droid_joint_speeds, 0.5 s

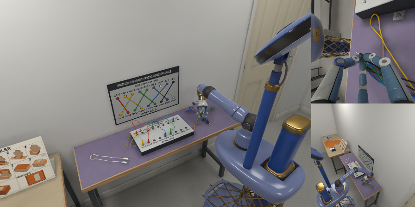R joints -6 76 -47 64 50 104 -4, 492 -62 70, -54 42 -73, 58 -45 -68, 5, tips 0 -9 146, 10 4 146, -10 5 146. Torso joints 594. Base. Camera -408 974 1157, 69 -44 -57, -57 -82 -6

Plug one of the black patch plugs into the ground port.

[-0.11, 0.02, 0.07, 0.28, 0.04, -0.23, -0.09, 0.95, 0.000, -0.004, 0.002, 0.007, 0.004, 0.002, -0.006, 0.002, 0.002, 0.000, 0.000, 0.000, 0.000]
